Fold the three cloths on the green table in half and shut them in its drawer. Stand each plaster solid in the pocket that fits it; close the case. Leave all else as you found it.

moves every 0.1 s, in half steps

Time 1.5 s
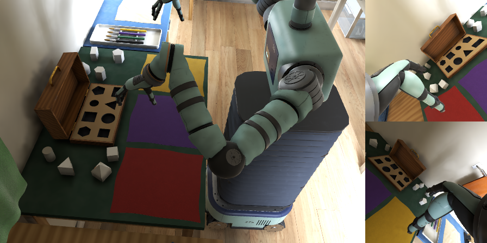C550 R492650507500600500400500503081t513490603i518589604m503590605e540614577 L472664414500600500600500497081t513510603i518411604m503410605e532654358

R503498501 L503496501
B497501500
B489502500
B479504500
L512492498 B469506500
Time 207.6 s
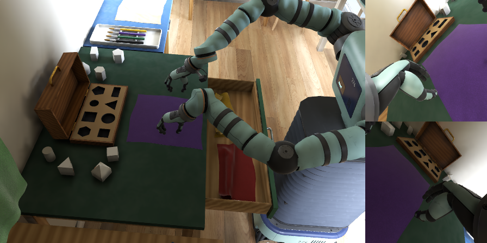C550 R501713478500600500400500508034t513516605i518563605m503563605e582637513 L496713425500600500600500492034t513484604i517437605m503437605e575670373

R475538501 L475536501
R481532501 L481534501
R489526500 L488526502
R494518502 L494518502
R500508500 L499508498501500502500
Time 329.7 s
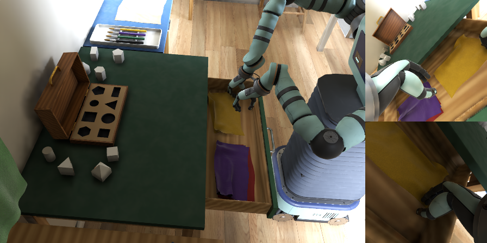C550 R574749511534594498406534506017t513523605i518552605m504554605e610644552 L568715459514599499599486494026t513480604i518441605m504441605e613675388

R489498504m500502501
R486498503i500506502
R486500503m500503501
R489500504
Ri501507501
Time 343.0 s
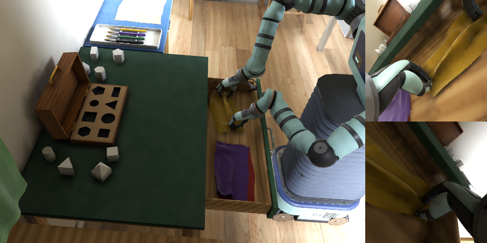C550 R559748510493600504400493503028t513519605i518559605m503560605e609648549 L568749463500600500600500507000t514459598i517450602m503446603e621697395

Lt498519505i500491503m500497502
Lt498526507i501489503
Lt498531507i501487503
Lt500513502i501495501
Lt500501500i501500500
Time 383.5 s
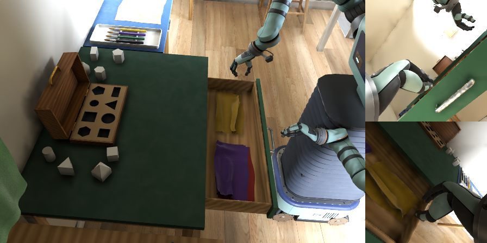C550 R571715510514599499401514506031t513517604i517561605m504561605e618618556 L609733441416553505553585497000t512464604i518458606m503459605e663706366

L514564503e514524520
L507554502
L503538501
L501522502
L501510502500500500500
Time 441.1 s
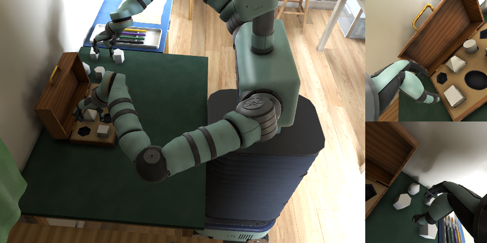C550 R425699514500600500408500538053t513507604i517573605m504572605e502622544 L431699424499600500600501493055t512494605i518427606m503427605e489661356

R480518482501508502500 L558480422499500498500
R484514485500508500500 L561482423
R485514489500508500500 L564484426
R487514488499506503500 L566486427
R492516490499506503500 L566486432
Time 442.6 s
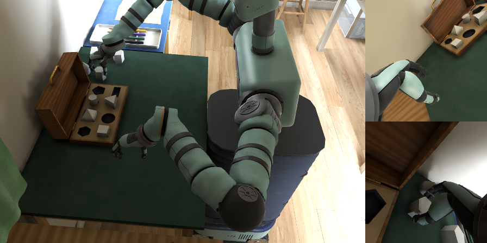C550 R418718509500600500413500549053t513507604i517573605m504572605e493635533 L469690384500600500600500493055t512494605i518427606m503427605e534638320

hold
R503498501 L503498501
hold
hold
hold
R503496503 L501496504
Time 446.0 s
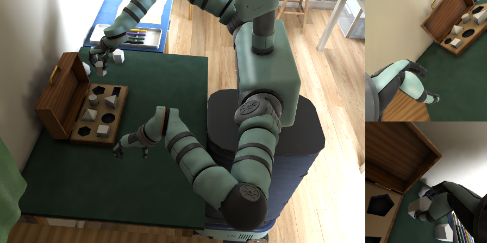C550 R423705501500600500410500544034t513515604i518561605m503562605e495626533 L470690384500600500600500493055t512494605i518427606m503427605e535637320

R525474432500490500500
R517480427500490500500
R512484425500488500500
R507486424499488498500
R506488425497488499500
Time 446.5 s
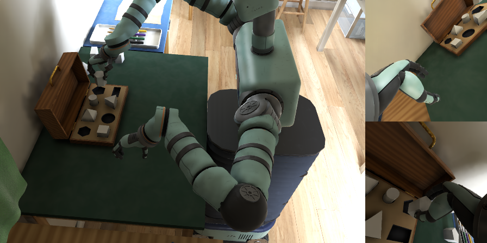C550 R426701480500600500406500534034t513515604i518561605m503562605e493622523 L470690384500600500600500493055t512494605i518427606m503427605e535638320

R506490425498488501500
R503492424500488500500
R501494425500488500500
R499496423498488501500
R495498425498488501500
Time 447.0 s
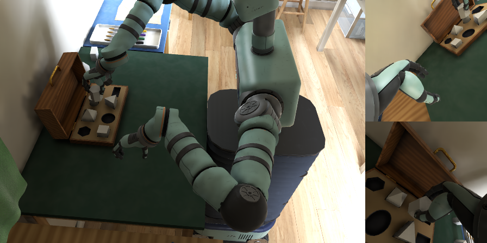C550 R426700458501600500403501523034t513515604i518561605m503562605e491625509 L470690384500600500600500493055t512494605i518427606m503427605e535638320

R493498426501488502500
R491496426501488502500
R487498428498488501500
R483500427498488501500
R481506432498488501500
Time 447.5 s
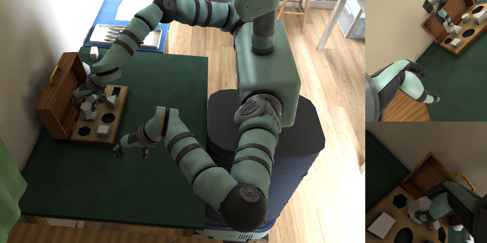C550 R422701437501600501401501512034t513515604i518561605m503562605e490633492 L470690384500600500600500493055t512494605i518427606m503427605e534638320

R479520446499490503500
R479532463499492503500
R487532482
R497528497
R501522504
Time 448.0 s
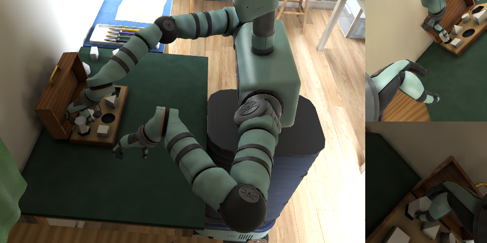C550 R418709429500600500400500507034t513515604i518561605m503562605e491645481 L469690384500600500600500493055t512494605i518427606m503427605e534638320

R504514505
R503506503
hold
hold
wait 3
R504496505
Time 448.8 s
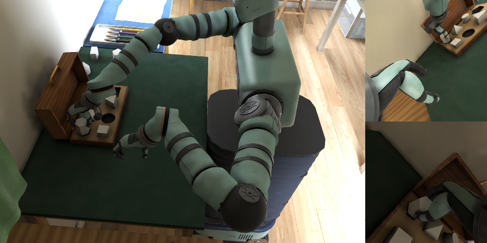C550 R418711429500600500400500507034t513515604i518561605m503562605e491647481 L470690384500600500600500493055t512494605i518427606m503427605e534638320

hold
hold
hold
R504496505502500499500
R504498505
R503498503502500499500
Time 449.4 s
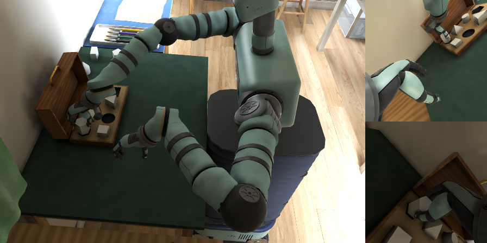C550 R418711430500600501400500507034t513515604i518561605m503562605e491647481 L470690384500600500600500493055t512494605i518427606m503427605e534638320

R503500503
R503502503
R503502503
R505502502
R505504502
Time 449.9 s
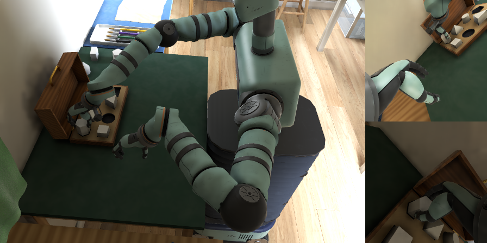C550 R418713430501600502400501507034t513515604i518561605m503562605e491648480 L470690384500600500600500493055t512494605i518427606m503427605e534638320

R503508503
R503508503
R504508505
R504508505
R503504503
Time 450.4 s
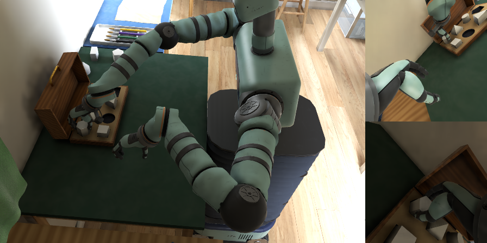C550 R418716430501600502400501507034t513515605i518561605m503562605e491650480 L470690384500600500600500493055t512494605i518427606m503427605e534638320

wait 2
Rt501511498i500494499m501496499
Rt500504500i500498500m500499500
Rt500499500i500501500m500501500
Rt500499500i500501500
Rt500498500i500502500m500502500
Rt500498500i500502500m500503500
Rt500495500i500506500m500506500
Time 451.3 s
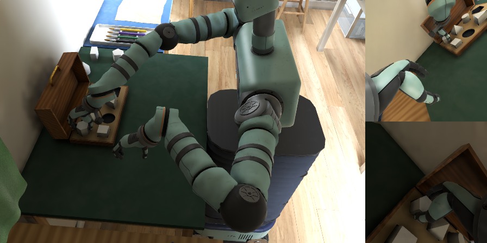C550 R418716430501600502400501507040t513512605i518564605m503565605e492651479 L470690384500600500600500493055t512494605i518427606m503427605e534638320

R505496502i500506500m500506500
hold
Rt500499500
Ri500501500
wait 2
R503484503t500495500i500506500m500506500
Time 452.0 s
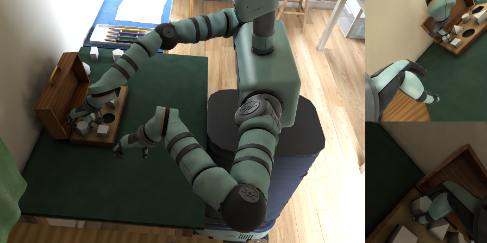C550 R418716430501600502400501507049t513508605i518570605m503570605e492651479 L470690384500600500600500493055t512494605i518427606m503427605e534638320

R503472503t500493500i500507500m500507500
R506458504
R506450510i500503500
R515456533
R524466557498500501500
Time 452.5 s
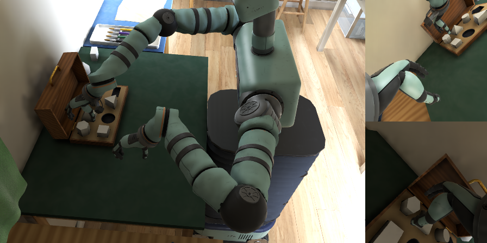C550 R419706434500600501400500507063t513502605i518577605m503577605e490641485 L470690383500600500600500493055t512494605i518427606m503427605e534638320

R528474573498502501500
R527480582
R519488589
R514494593499500498500
R511496596
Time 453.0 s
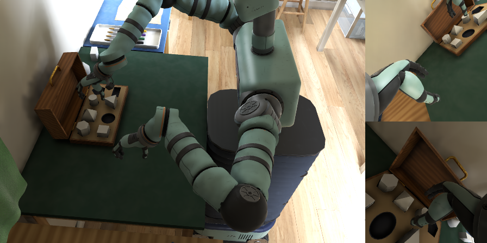C550 R424703458499600500400499508063t513501605i518577605m503577605e490628508 L470690384500600500600500493055t512494605i518427606m503427605e535638320

R508494598
R508496598
R507498596
R505496592
R502496589500502500500
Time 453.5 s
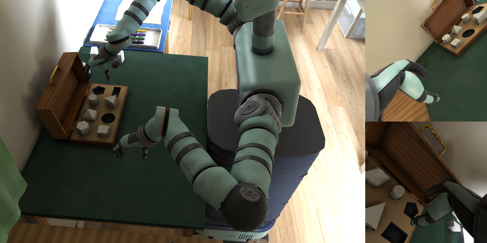C550 R425702484500600500400500508063t513501605i518577605m503577605e494624529 L470690384500600500600500493055t512494605i518427606m503427605e535637320

R497498587
R494500584
R487500584500502500500
R482498582
R473500568
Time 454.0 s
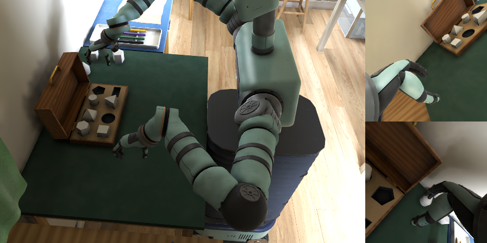C550 R421703507500600500400500509063t513501605i518577605m503577605e500626543 L470690384500600500600500493055t512494605i518427606m503427605e535637320

R463502555
R456504541
R449504528
R445508523
R446512521
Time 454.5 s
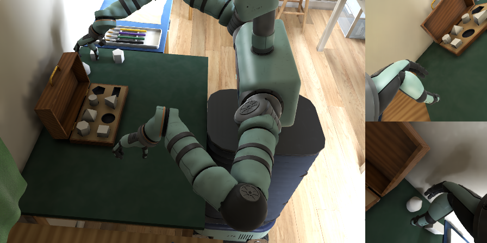C550 R406705516500600500400501509063t513501605i518577605m503577605e496635541 L470690384500600500600500493055t512494605i518427606m503427605e535638320

R456520515
R469530508
R482536503
R494540500
R502540499
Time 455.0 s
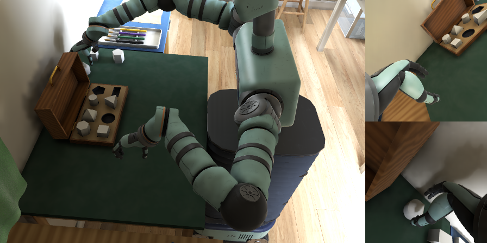C550 R400715518500600500400500509063t513501605i518577605m503577605e491646535 L470690384500600500600500493055t512494605i518427606m503427605e535637320

R504536500
R504528500
R502520499
R503510501500502500500
R504500500
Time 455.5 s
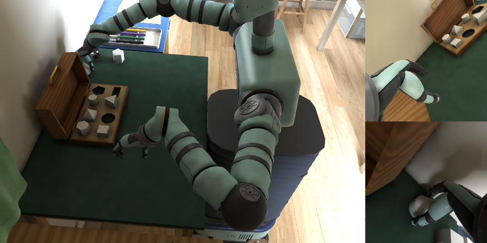C550 R399722518500600500401500510063t513501605i518577605m503577605e490651533 L470690384500600500600500493055t512494605i518427606m503427605e535637320

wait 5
R504496499
hold
hold
hold
Rt500504500i500496500m500495500
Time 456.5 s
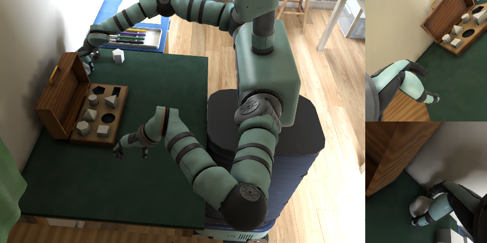C550 R400722517500600500401500510063t513501605i518577605m503577605e490651533 L470690384500600500600500493055t512494605i518427606m503427605e535637320

hold
Rt500504500i500496500m500495500
Rt500504500i500496500m500495500
Rt499504500i500496500m500495500
Rt499504500i500495500m500495500
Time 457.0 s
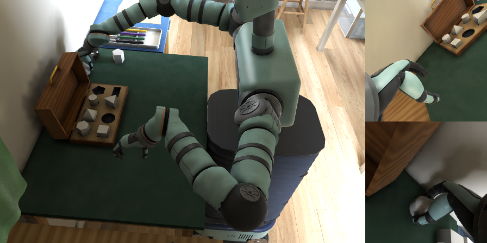C550 R400722517500600500401500510051t513507605i518571605m503570605e490651533 L470690384500600500600500493055t512494605i518427606m503427605e535637320

Rt500504500i500495500m500495500
Rt500504500i500495500m500495500
Rt500504500i500495500m500495500
Rt500499500i500495500m500500499
Rt500503500i500499500m500499500
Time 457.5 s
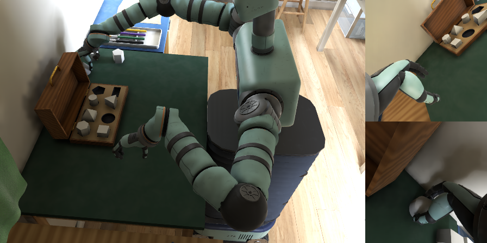C550 R400722517500600500401500510044t513508605i518565606m503565605e490651533 L470690384500600500600500493055t512494605i518427606m503427605e535637320

Rt500509499i500496499m500497499
Rt501515498i500493499m500495499
Rt501515499
Rt501515498i499491498m500493498
Ri499490498
Rm501493499
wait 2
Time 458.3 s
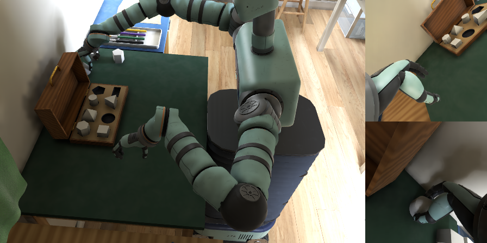C550 R400722517500600500401500510042t513510605i518564605m503564605e490651533 L470690384500600500600500493055t512494605i518427606m503427605e535637320

R504486500
R506472500
R512460498
R524454495
R545460489
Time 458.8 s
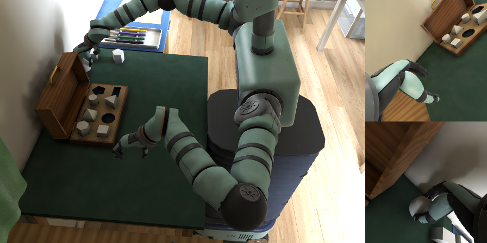C550 R402715517500600500401500510042t513510604i518564605m503564606e492644536 L469690384500600500600500493055t512494605i518427606m503427605e535637320

R564470482
R571478479
R570482475
R564482465
R557482454
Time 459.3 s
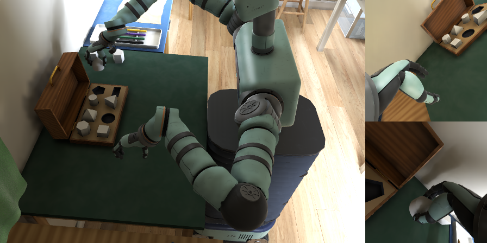C550 R419709510499600500401499510042t513510604i518564605m503564606e499630544 L470690384500600500600500493055t512494605i518427606m503427605e535637320

R548484445
R538486438
R532488432
R527488430
R525492431
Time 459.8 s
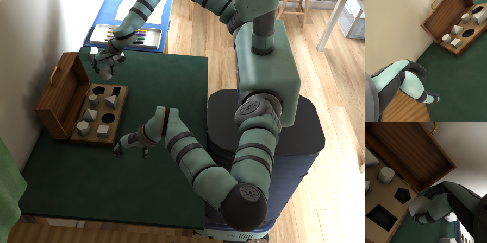C550 R429706493500600500401500510042t513510604i518564605m503564606e498625538 L470690384500600500600500493055t512494605i518427606m503427605e535638320

R523494431499498498500e485490454
R522494429
R520494428
R518496429
R516496430
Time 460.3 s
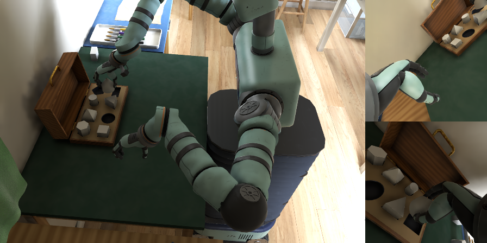C550 R435705473501600500400501510042t513510604i518564605m503564606e494623524 L470690384500600500600500493055t512494605i518427606m503427605e535638320

R513496429
R511496429498500501500
R508500431
R506506431
R504516443
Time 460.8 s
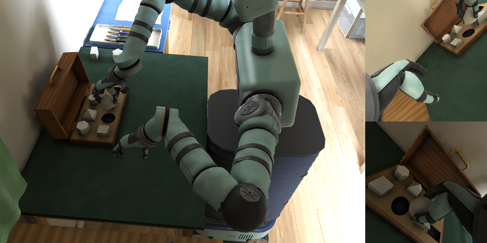C550 R437706452501600500400501510042t513510604i518564605m503564606e491625509 L470690384500600500600500493055t512494605i518427606m503427605e535638320

R503524458
R502526478
R502524495
R503518503
R503514503
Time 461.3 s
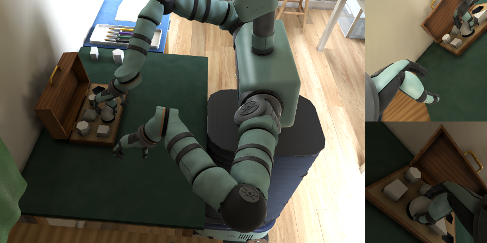C550 R437713446501600499400501510042t513510604i518564605m503564606e489631502 L470690384500600500600500493055t512494605i518427606m503427605e534638320

R503506501
hold
Ri500492499
hold
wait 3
R501498504
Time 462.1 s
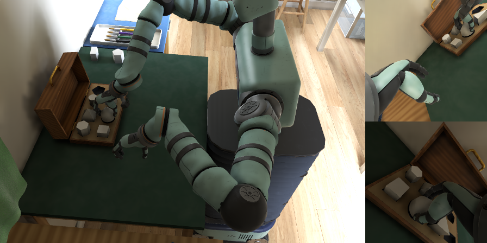C550 R437715446500600499400501510042t513510604i518564605m504565606e489632502 L470690384500600500600500493055t512494605i518427606m503427605e535638320

hold
hold
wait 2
R501498502502500499500
R501500502
R503502501503500501500
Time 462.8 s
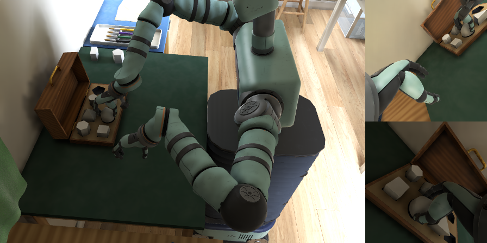C550 R437715446501600500400501510042t513510604i518564605m504565606e489632502 L470690384500600500600500493055t512494605i518427606m503427605e535638320

R503502503
R501502504
R501506504
R503506501
R503508501
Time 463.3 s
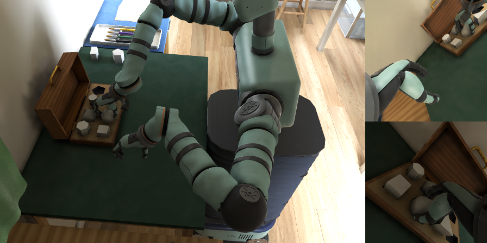C550 R437718446500600501400500510042t513510604i518564605m504565606e488633501 L470690384500600500600500493055t512494605i518427606m503427605e535638320

R503508501
R503504501
hold
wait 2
Rt500508500i500496500m500496499
Rt500501500i500499500m500499500
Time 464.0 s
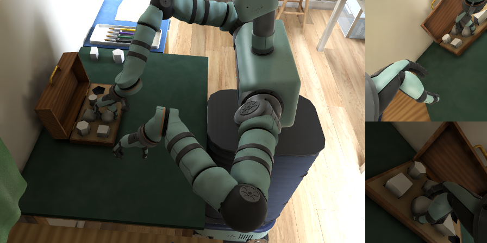C550 R437719446500600501400500510042t513510605i518565605m504565606e488635501 L470690384500600500600500493055t512494605i518427606m503427605e535638320

Rt500499500i500501500m500501500
Rt500499500i500502500m500502500
Rt500498500i500503500m500503500
Rt500498500i500503500m500503500
Rt500496500i500506500m500506500
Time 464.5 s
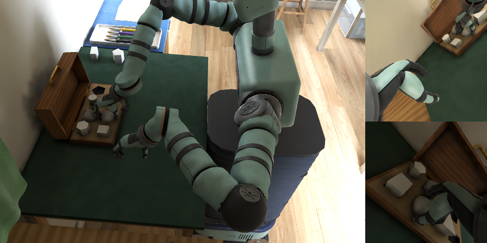C550 R437719446500600501400500510048t513507605i518568605m503568606e488635501 L470690384500600500600500493055t512494605i518427606m503427605e535638320

Rt500498500
Ri499504500
Rt500501500i499501500
hold
hold
R503486501t500498500i500502500m500502500
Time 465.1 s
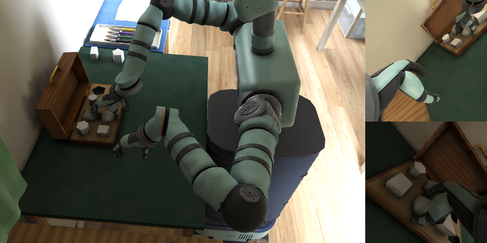C550 R437719446500600501400500510054t513506605i518572605m503572606e488635501 L470690384500600500600500493055t512494605i518427606m503427605e535638320

R503472501t500498500
R503458503
R502450506
R502452523
R502460544498502501500
